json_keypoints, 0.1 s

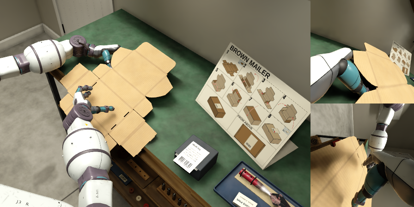R 698 -1 893, 86 9 -50, -9 100 4, 119, tips 22 -13 152, 30 130 154, 5 130 155. L 931 117 871, -1 -90 -44, -99 8 -14, 119, tips 21 14 152, 30 -130 154, 6 -130 155. Base. Camera 243 -848 1866, 46 50 -73, 73 -69 -1
{"right": {"points": [594.8, -12.2, 952.9, 704.3, -70.1, 890.5, 692.4, 68.3, 896.0], "thumb": [21.5, -13.5, 151.5], "index": [29.9, 129.7, 153.6], "middle": [5.4, 130.3, 154.8]}, "left": {"points": [932.5, 224.3, 923.7, 862.8, 122.0, 861.1, 1000.0, 111.3, 880.1], "thumb": [21.5, 13.9, 151.8], "index": [29.9, -129.7, 153.6], "middle": [6.1, -129.9, 154.9]}, "base": [0.0, 0.0, 0.000]}

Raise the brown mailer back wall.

{"right": {"points": [630.9, -37.3, 951.6, 741.3, -89.9, 886.2, 722.3, 47.7, 891.3], "index": [30.0, 129.5, 153.6], "middle": [5.5, 130.5, 154.8]}, "left": {"points": [932.3, 224.7, 923.8, 862.6, 122.5, 861.2, 999.9, 111.7, 880.2], "thumb": [21.5, 13.6, 151.9], "index": [29.9, -129.6, 153.6]}, "base": [-0.2, 0.0, 0.000]}
